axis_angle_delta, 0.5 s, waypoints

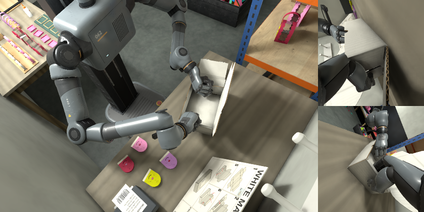R 584 -116 46, 33 22 -92, -26 96 13, 4, tips 15 39 120, 25 58 123, 6 59 122, -14 43 56. L 568 93 44, 85 33 -42, -36 93 3, 0, tips 17 -36 107, 24 -51 110, 6 -45 63, -14 -43 57. Base. Camera 741 -409 869, -37 32 -87, 82 55 -15

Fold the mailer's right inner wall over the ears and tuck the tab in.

right position: 0.3 0.2 -0.8; rotation: -0.90 -0.19 -0.39 9.7; gripper: 0.0; thumb: 0.4 1.9 -0.8; index: -0.1 -1.0 -0.4; middle: 0.0 -1.0 -0.6; ring: 0.0 0.0 0.0
left position: 0.3 0.5 -1.3; rotation: 0.50 -0.86 0.09 3.4; gripper: 0.0; thumb: 0.4 -1.9 -1.1; index: -0.1 2.0 -1.7; middle: 0.0 0.0 0.1; ring: 0.0 0.0 0.0
base: 0.0 0.0 0.0
